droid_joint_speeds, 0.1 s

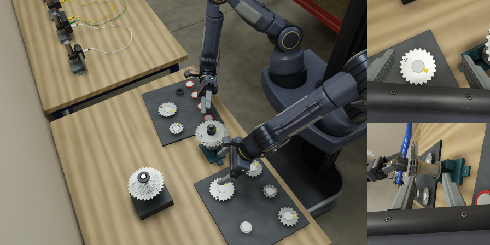R joints 15 43 -14 120 93 67 77, 463 -138 118, 51 83 -24, 19 -39 -90, 40. L joints -6 31 -4 108 4 11 144, 551 140 142, 50 -29 -81, -50 -86 0, 101. Torso joints 536. Base. Camera 844 631 1123, -21 -58 -78, -90 44 -8

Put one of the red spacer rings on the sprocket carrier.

[-0.21, -0.21, -0.22, 0.29, 0.37, -0.32, -0.63, 0.62, 0.25, 0.42, 0.05, 0.07, 0.07, -0.62, -0.02, 0.08, 0.000, 0.000, 0.000, 0.00]
